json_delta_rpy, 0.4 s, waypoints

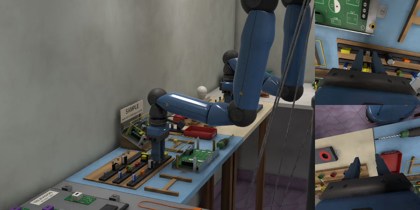R 371 -305 119, 0 0 -100, -9 100 0, 45. L 441 214 39, 0 0 -100, -8 100 0, 26. Base. Camera -392 1637 650, 49 -84 -24, -86 -50 -1

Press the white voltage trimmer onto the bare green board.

{"right": {"position": {"x": -0.1, "y": 0.0, "z": -0.2}}, "left": {"position": {"x": 0.3, "y": 0.0, "z": -10.0}, "rotation": {"roll": -0.1, "pitch": -0.1, "yaw": 0.4}}, "base": {"forward": -0.4, "left": 0.0, "turn_left": 0.0}}
